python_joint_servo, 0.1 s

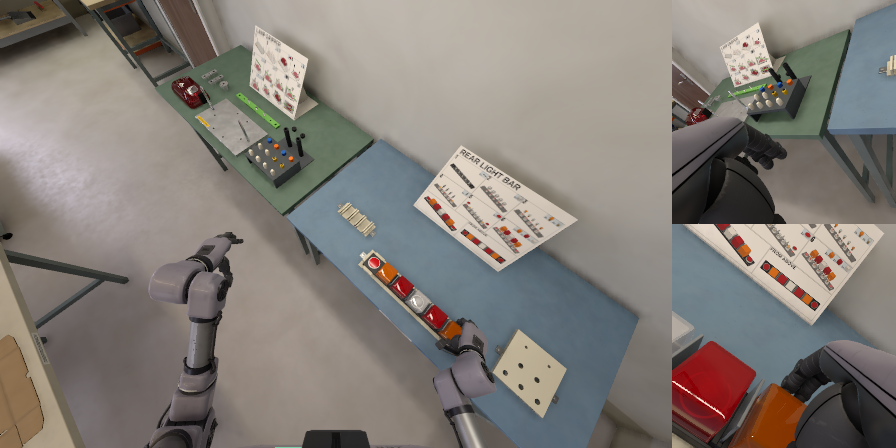R joints -47 14 111 -30 -46 75, 194 -397 57, 2 -1 -100, 71 -71 2, 50, tips 15 14 124, 23 79 125, 5 80 126, -12 43 55, -28 40 51. L joints -10 14 132 10 -84 10, 401 310 232, 0 0 -100, -100 0 0, 96, tips 15 12 123, 26 -105 124, 5 -106 125, -16 -106 122, -40 -102 103. Torso joints 652. Base. Head 0 66. Camera 220 0 892, 41 0 -91, 0 -100 0
right.servo_j([-0.813, 0.250, 1.946, -0.528, -0.803, 1.318])
right.gripper.move(0.050)
right.move_thumb(0.015, 0.014, 0.124)
right.move_index(0.023, 0.079, 0.125)
right.move_middle(0.005, 0.080, 0.126)
right.move_ring(-0.012, 0.043, 0.055)
right.move_little(-0.028, 0.040, 0.051)
left.servo_j([-0.183, 0.250, 2.301, 0.169, -1.458, 0.167])
left.gripper.move(0.096)
left.move_thumb(0.015, 0.012, 0.123)
left.move_index(0.026, -0.105, 0.124)
left.move_middle(0.005, -0.106, 0.125)
left.move_ring(-0.016, -0.106, 0.122)
left.move_little(-0.040, -0.102, 0.103)
torso.move(0.652)
base.move(0.000, 0.000, 0.000)
head.move(0.001, 1.149)

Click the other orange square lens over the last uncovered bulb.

right.servo_j([-0.801, 0.256, 1.935, -0.495, -0.803, 1.292])
right.gripper.move(0.035)
right.move_thumb(0.017, 0.041, 0.119)
right.move_index(0.022, 0.065, 0.123)
right.move_middle(0.005, 0.066, 0.122)
right.move_ring(-0.012, 0.044, 0.055)
right.move_little(-0.027, 0.040, 0.051)
left.servo_j([-0.183, 0.251, 2.301, 0.170, -1.458, 0.168])
